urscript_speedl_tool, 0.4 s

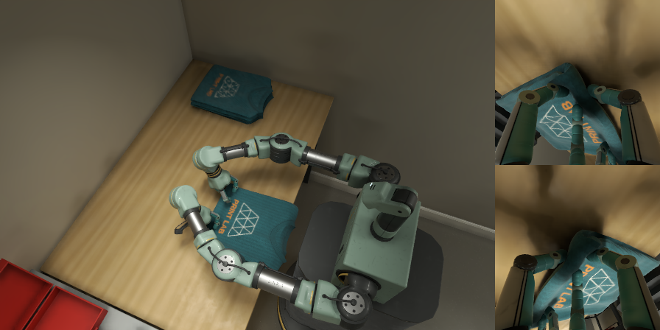R -109 1267 676, 29 95 -12, 87 -32 -37, 32, tips 0 -25 145, 21 12 145, -20 11 144. L -176 1268 518, 29 95 -12, -88 31 37, 31, tips 0 25 145, 20 -12 144, -20 -11 144. Base. Camera 1297, -2 84 54, 100 3 0

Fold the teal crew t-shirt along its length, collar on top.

speedl(in_tool([0.002, -0.003, -0.004, 0.02, 0.01, 0.00]), a=5) # right
rq_move(215) # right
set_thumb([0.000, -0.004, 0.005]) # right
set_index([0.010, 0.004, 0.007]) # right
set_middle([-0.007, 0.004, 0.006]) # right
speedl(in_tool([0.002, 0.005, -0.006, 0.00, 0.00, 0.00]), a=5) # left
rq_move(211) # left
set_thumb([0.000, 0.008, 0.007]) # left
set_index([0.013, -0.009, 0.010]) # left
set_middle([-0.010, -0.007, 0.009]) # left
set_base([0.000, 0.000, 0.000])
